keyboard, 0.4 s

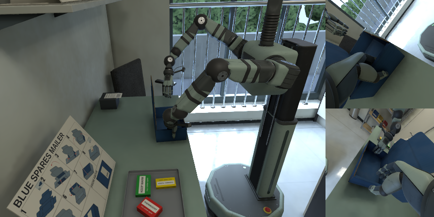R 36 544 1166, 9 100 -2, -27 1 -96, 35, tips 13 16 105, 17 63 106, 3 63 105, -10 63 102. L 41 659 906, 1 100 0, -3 0 -100, 3, tips 15 -31 104, 21 -47 105, 3 -46 105, -10 -44 102. Base. Camera 693, -1 48 88, 100 2 0

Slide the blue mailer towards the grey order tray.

R> a4 s1 x1 L> a5 r1 x3 thumb -1 0 0
